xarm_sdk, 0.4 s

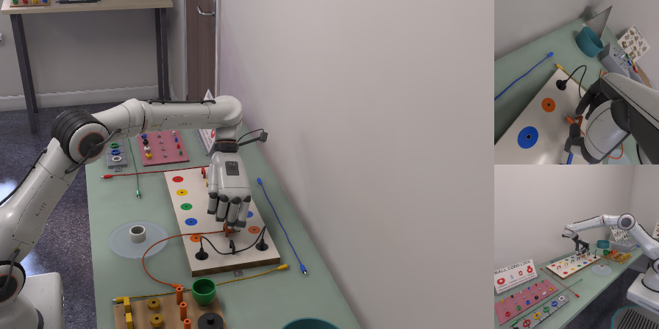R 635 140 48, -14 0 -99, -1 -100 0, 9, tips 24 45 155, 25 89 157, 9 62 106, -14 57 94, -31 55 85. Base. Camera 306 -1035 1002, 25 81 -53, 96 -28 4
arm.set_servo_cartesian([634.9, 140.2, 48.0, 180.0, 8.0, -0.8])
arm.set_gripper_position(56)
arm.move_thumb(24.1, 44.9, 154.5)
arm.move_index(25.1, 88.7, 156.6)
arm.move_middle(8.9, 61.8, 105.5)
arm.move_ring(-14.1, 57.1, 93.8)
arm.move_little(-30.6, 55.3, 84.6)
base.move(0.0, 0.0, 0.0)

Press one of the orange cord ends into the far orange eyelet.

arm.set_servo_cartesian([632.5, 134.0, 23.1, 180.0, 7.9, -0.8])
arm.set_gripper_position(54)
arm.move_thumb(24.3, 44.3, 154.8)
arm.move_index(24.8, 88.6, 156.5)
arm.move_middle(8.9, 62.1, 105.3)
arm.move_ring(-14.2, 57.0, 93.9)
arm.move_little(-30.1, 55.5, 84.4)
base.move(0.0, -0.1, 0.0)
